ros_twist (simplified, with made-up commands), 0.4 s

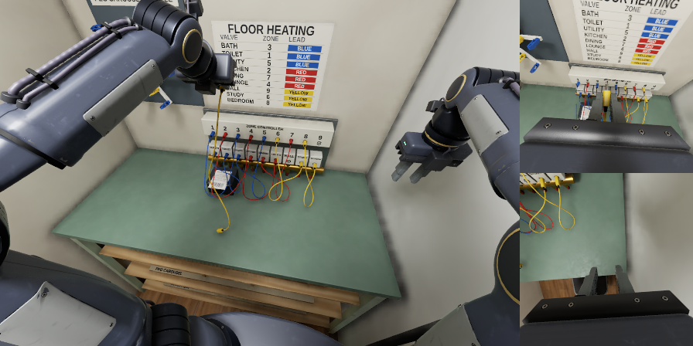R 466 -280 364, 15 0 -99, 0 -100 0, 32. L 542 200 531, 82 1 -58, 1 -100 0, 12. Base. Camera 53 15 709, 72 13 -69, 18 -98 0

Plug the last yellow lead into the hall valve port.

right_twist: {linear: {x: 0.000, y: -0.001, z: 0.000}, angular: {x: 0.00, y: 0.00, z: 0.00}}
right_gripper: {position: 0.032}
left_twist: {linear: {x: 0.019, y: -0.166, z: -0.221}, angular: {x: 0.00, y: 0.19, z: -0.01}}
left_gripper: {position: 0.000}
cmd_vel: {linear: {x: 0.000, y: 0.000}, angular: {z: 0.000}}
